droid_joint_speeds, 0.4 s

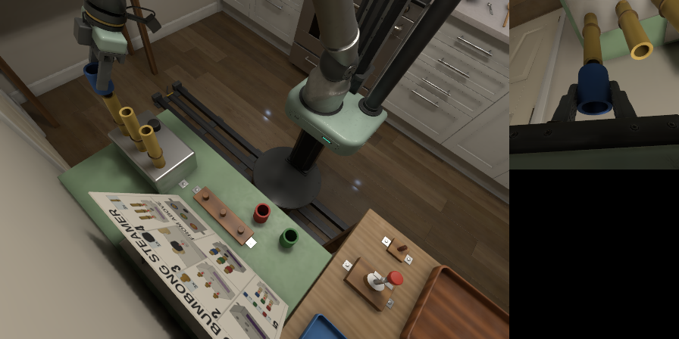R joints 16 27 -18 77 20 52 -26, 631 -290 288, 44 -11 -89, 24 97 0, 41. Torso joints 510. Camera 759 230 713, -42 -26 -87, -68 73 11

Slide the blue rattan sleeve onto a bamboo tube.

[0.01, 0.02, 0.02, 0.12, 0.02, -0.14, -0.04, 0.72, 0.000]
